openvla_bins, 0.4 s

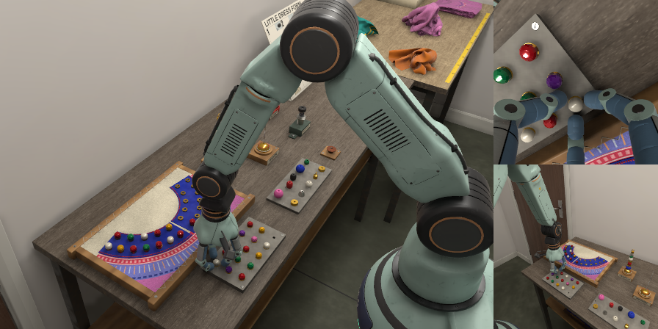R -70 218 1036, -4 78 62, -99 -13 10, 22, tips 0 -19 147, 16 9 146, -16 9 146. Base. Camera 1646, 5 -78 -62

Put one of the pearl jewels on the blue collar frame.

128 132 131 128 128 128 35 128 130 128 126 127 128 130 127 128 128 128 128
